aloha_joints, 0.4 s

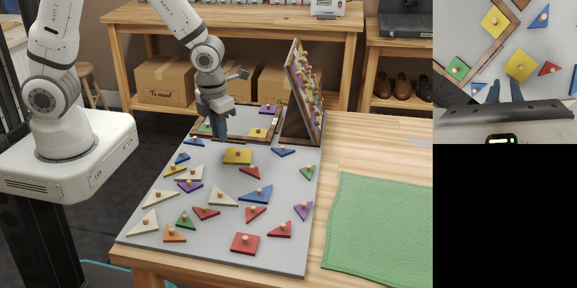R joints -15 17 130 8 29 -43, 449 117 970, 6 8 -99, 77 -63 0, 22. Torso joints 538. Base. Camera 752 -755 1504, -29 80 -52, 95 31 -5
[-0.257, 0.294, 2.263, 0.133, 0.507, -0.742, 0.20, 0.538, 0.000, 0.000, 0.000]

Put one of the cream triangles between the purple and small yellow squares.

[0.045, 0.328, 2.218, 0.226, 0.519, -1.121, 0.20, 0.538, 0.000, 0.000, 0.000]
